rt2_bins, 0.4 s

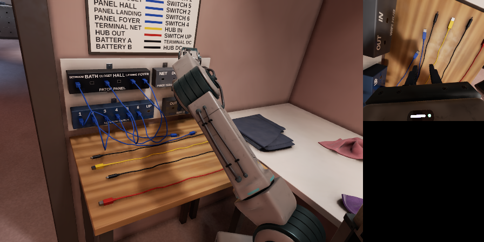R 320 -578 154, -2 -3 -100, -84 54 0, 30. Base. Camera 301 334 555, 2 -89 -45, -99 -8 11

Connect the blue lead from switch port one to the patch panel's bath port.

0 129 109 76 133 123 91 186 128 128 128
